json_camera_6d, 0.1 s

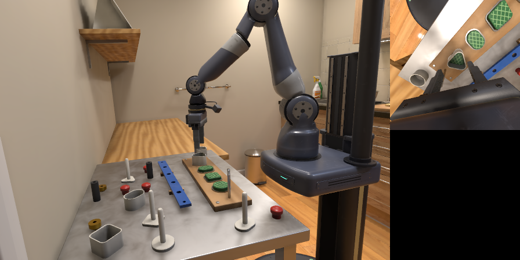R 17 50 939, 5 98 20, -26 21 -94, 62. Base. Camera 342, -6 -98 -20
{"arm": {"position": [0.017, 0.050, 0.939], "rotation": [0.964, 0.003, -0.266, -0.261, 0.210, -0.942], "gripper": 0.062}, "base": [0.000, 0.000, 0.000]}

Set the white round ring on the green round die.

{"arm": {"position": [0.017, 0.022, 0.966], "rotation": [0.958, 0.008, -0.288, -0.283, 0.211, -0.936], "gripper": 0.062}, "base": [0.000, 0.000, 0.000]}
